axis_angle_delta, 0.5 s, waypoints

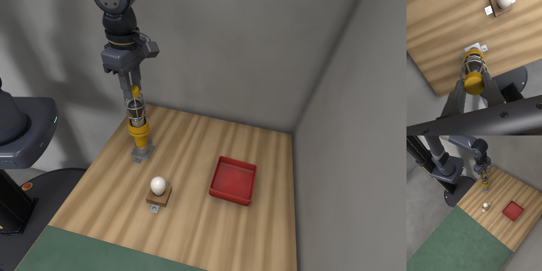R 497 -62 242, 0 0 -100, -41 -91 0, 30. Camera 614 -573 604, 10 69 -72, 99 -7 7

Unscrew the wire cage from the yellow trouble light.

position: 0.0 0.0 0.0; rotation: 0.00 0.01 1.00 6.7; gripper: 4.1
